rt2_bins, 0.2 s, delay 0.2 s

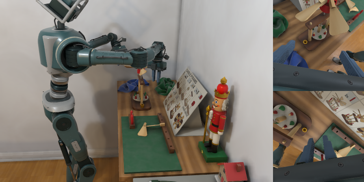R 542 -172 224, -2 0 -100, 50 -87 -1, 22. L 466 153 258, 21 -64 -74, -95 -32 0, 110. Base. Camera -176 -1421 773, 39 83 -40, 91 -42 1

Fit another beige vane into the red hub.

0 116 100 109 130 125 100 204 128 128 128 128 128 128 0 128 128 128
